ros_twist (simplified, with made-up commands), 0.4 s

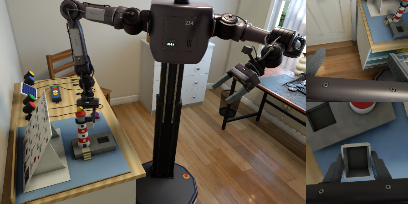R 166 -454 112, 27 4 -96, 14 -99 0, 45. L 491 128 485, 17 -75 -63, -98 -19 -4, 110. Base. Camera 1272 -140 879, -87 2 -50, 0 100 5

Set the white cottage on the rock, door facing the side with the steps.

right_twist: {linear: {x: 0.039, y: 0.067, z: -0.003}, angular: {x: 0.00, y: -0.02, z: -0.69}}
right_gripper: {position: 0.040}
left_twist: {linear: {x: 0.000, y: 0.000, z: 0.000}, angular: {x: 0.00, y: 0.00, z: 0.00}}
left_gripper: {position: 0.110}
cmd_vel: {linear: {x: 0.000, y: 0.000}, angular: {z: 0.000}}
